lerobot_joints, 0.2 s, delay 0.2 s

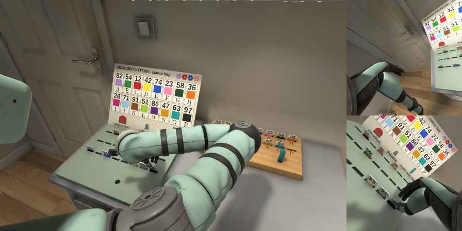R joints 70 70 -62 139 94 -132 162, 443 -231 67, 0 0 -100, 83 -56 0, 13, tips 13 26 104, 20 52 105, 6 52 105. L joints 149 70 -94 121 -115 103 -123, 447 124 344, 0 0 -100, -98 -19 0, 81, tips 13 10 103, 18 -89 104, 3 -90 105. Torso joints 162. Base. Camera -72 -242 639, 80 -12 -59, -18 -98 -5
{"right_j1.pos": 69.7, "right_j2.pos": 70.0, "right_j3.pos": -62.2, "right_j4.pos": 138.8, "right_j5.pos": 93.7, "right_j6.pos": -132.1, "right_j7.pos": 162.3, "right_grip.pos": 17, "right_thumb_x.pos": 12.9, "right_thumb_y.pos": 26.2, "right_thumb_z.pos": 104.3, "right_index_x.pos": 19.7, "right_index_y.pos": 52.1, "right_index_z.pos": 105.0, "right_middle_x.pos": 5.6, "right_middle_y.pos": 52.2, "right_middle_z.pos": 105.2, "left_j1.pos": 148.6, "left_j2.pos": 70.1, "left_j3.pos": -94.2, "left_j4.pos": 121.1, "left_j5.pos": -114.7, "left_j6.pos": 103.3, "left_j7.pos": -122.7, "left_grip.pos": 100, "left_thumb_x.pos": 12.7, "left_thumb_y.pos": 10.3, "left_thumb_z.pos": 103.3, "left_index_x.pos": 17.8, "left_index_y.pos": -89.0, "left_index_z.pos": 104.3, "left_middle_x.pos": 3.4, "left_middle_y.pos": -89.5, "left_middle_z.pos": 105.3, "t1.pos": 162.1, "forward.pos": 0.0, "left.pos": 0.0, "turn_left.pos": 0.0}

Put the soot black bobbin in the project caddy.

{"right_j1.pos": 69.2, "right_j2.pos": 69.9, "right_j3.pos": -62.2, "right_j4.pos": 138.7, "right_j5.pos": 93.0, "right_j6.pos": -131.6, "right_j7.pos": 161.9, "right_grip.pos": 17, "right_thumb_x.pos": 12.9, "right_thumb_y.pos": 26.0, "right_thumb_z.pos": 104.3, "right_index_x.pos": 19.7, "right_index_y.pos": 52.1, "right_index_z.pos": 105.0, "right_middle_x.pos": 5.6, "right_middle_y.pos": 52.3, "right_middle_z.pos": 105.1, "left_j1.pos": 148.6, "left_j2.pos": 70.1, "left_j3.pos": -94.2, "left_j4.pos": 121.1, "left_j5.pos": -114.7, "left_j6.pos": 103.3, "left_j7.pos": -122.7, "left_grip.pos": 100, "left_thumb_x.pos": 12.7, "left_thumb_y.pos": 10.3, "left_thumb_z.pos": 103.3, "left_index_x.pos": 17.8, "left_index_y.pos": -89.0, "left_index_z.pos": 104.3, "left_middle_x.pos": 3.4, "left_middle_y.pos": -89.5, "left_middle_z.pos": 105.3, "t1.pos": 162.0, "forward.pos": 0.0, "left.pos": 0.0, "turn_left.pos": 0.0}
